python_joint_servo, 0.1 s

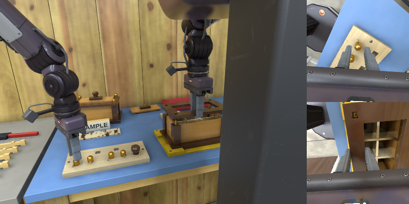R joints 82 10 -117 111 -66 -17 -92, 293 -8 128, 1 0 -100, 98 18 1, 29. L joints 66 89 -125 118 -34 -24 54, 210 375 54, 0 0 -100, 80 61 0, 27. Torso joints 935. Base. Camera -297 173 351, 95 -6 -29, -8 -100 -4
right.servo_j([1.433, 0.182, -2.038, 1.933, -1.152, -0.305, -1.603])
right.gripper.move(0.029)
left.servo_j([1.151, 1.549, -2.187, 2.060, -0.593, -0.422, 0.936])
left.gripper.move(0.027)
torso.move(0.935)
base.move(0.000, 0.000, 0.000)

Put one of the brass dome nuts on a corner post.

right.servo_j([1.415, 0.176, -2.053, 1.910, -1.133, -0.321, -1.620])
right.gripper.move(0.000)
left.servo_j([1.119, 1.487, -2.200, 2.011, -0.548, -0.424, 0.950])
